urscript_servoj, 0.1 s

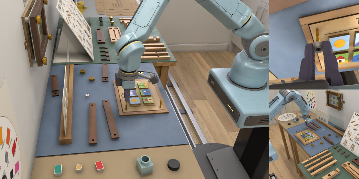R joints 13 50 37 98 -54 54 29, 589 108 70, 0 0 -100, 1 -100 0, 12. Torso joints 517. Base. Camera 715 882 640, -16 -81 -56, -99 15 6
servoj([0.2209, 0.8747, 0.6522, 1.7083, -0.9496, 0.9397, 0.5080])
rq_move(211)
set_torso([0.517])
set_base([0.000, 0.000, 0.0000])

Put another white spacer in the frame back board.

servoj([0.2181, 0.8802, 0.6478, 1.7087, -0.9516, 0.9325, 0.5131])
rq_move(224)
set_base([0.000, 0.000, 0.0001])
